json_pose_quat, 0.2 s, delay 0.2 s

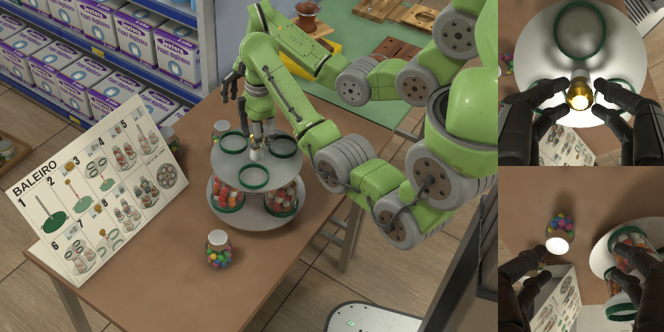R 586 -295 180, 11 31 -94, -93 36 1, 79, tips 19 -48 146, 18 48 147, -18 47 146, -18 -47 147. L 486 -107 255, 0 0 -100, -64 77 0, 27, tips 19 22 146, 18 -21 147, -18 -21 146, -18 22 146. Base. Camera 206 823 1197, 21 -65 -73, -95 -31 0
{"right": {"position": [0.586, -0.295, 0.180], "rotation": [0.136, -0.559, 0.812, 0.097], "gripper": 0.079, "thumb": [0.019, -0.048, 0.146], "index": [0.018, 0.048, 0.147], "middle": [-0.018, 0.047, 0.146], "ring": [-0.018, -0.047, 0.147]}, "left": {"position": [0.486, -0.107, 0.255], "rotation": [0.001, -0.341, 0.940, 0.001], "gripper": 0.027, "thumb": [0.019, 0.022, 0.146], "index": [0.018, -0.021, 0.147], "middle": [-0.018, -0.021, 0.146], "ring": [-0.018, 0.022, 0.146]}, "base": [0.000, 0.000, 0.000]}

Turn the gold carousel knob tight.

{"right": {"index": [0.018, 0.047, 0.147]}, "left": {"position": [0.486, -0.108, 0.255], "rotation": [0.001, -0.680, 0.733, -0.001], "thumb": [0.018, 0.023, 0.146], "index": [0.018, -0.022, 0.147], "middle": [-0.018, -0.022, 0.146]}, "base": [0.000, 0.000, 0.001]}
